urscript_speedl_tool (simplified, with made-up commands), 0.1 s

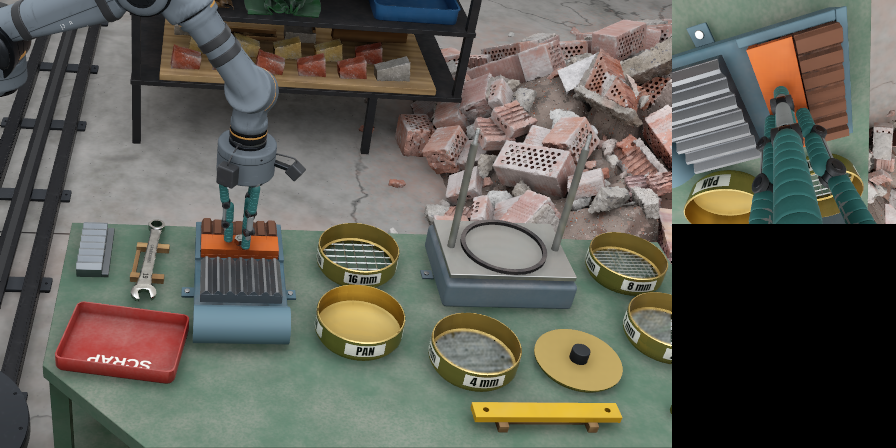R -54 1023 1393, 0 100 1, -55 -1 83, 26. Camera 1842, 7 57 82, 99 -12 0

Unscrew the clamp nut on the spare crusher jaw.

speedl(in_tool([0.000, 0.000, 0.000, 0.00, 0.00, 0.00]), a=5)
rq_move(203)
